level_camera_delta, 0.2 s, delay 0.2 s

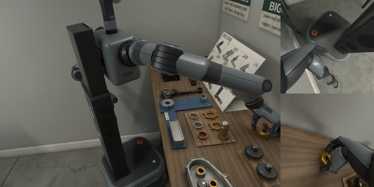R 447 617 583, 0 100 -1, 86 0 -52, 57, tips 17 10 124, 27 83 125, 6 83 125, -13 40 66. L -389 1032 1172, -64 66 -40, -74 -67 8, 96, tips 17 13 122, 29 -106 123, 6 -107 125, -18 -107 121. Base. Camera 1501, -6 54 84, 99 12 0

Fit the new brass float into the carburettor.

R500500500500500500489t500505500i500495500m500495500r500501499 L500500500 B500500500
